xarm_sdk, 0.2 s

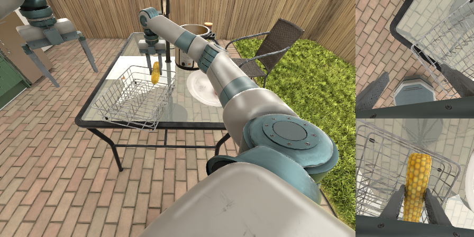R 720 -471 164, 1 0 -100, -71 -71 0, 45. L 706 -106 307, 0 0 -100, 0 -100 0, 128. Camera 113 -57 596, 47 -46 -76, -69 -72 0
right.set_servo_cartesian([719.7, -470.6, 163.6, -179.8, -0.4, -45.0])
right.set_gripper_position(300)
left.set_servo_cartesian([705.8, -105.6, 307.2, -179.9, 0.1, 0.1])
left.set_gripper_position(850)

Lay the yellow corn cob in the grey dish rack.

right.set_servo_cartesian([720.2, -470.9, 159.6, -179.8, -0.4, -44.9])
right.set_gripper_position(228)
left.set_servo_cartesian([705.8, -105.5, 307.1, -179.9, 0.0, 0.0])
